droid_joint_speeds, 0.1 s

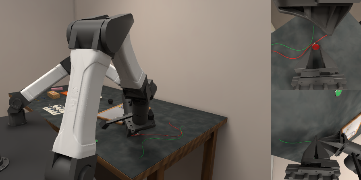R joints 28 20 120 11 76 49, 386 -49 47, 32 43 -84, 22 83 51, 0. L joints 25 55 71 51 54 93, 442 -28 34, -20 -55 -81, -93 38 -3, 24. Camera -28 -618 394, 60 77 -23, 79 -61 1

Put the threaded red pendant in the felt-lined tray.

[0.24, 0.25, -0.58, 0.52, 0.16, -0.42, 1.00, -0.38, -0.37, 0.08, 0.20, 0.36, 0.00, 0.70]
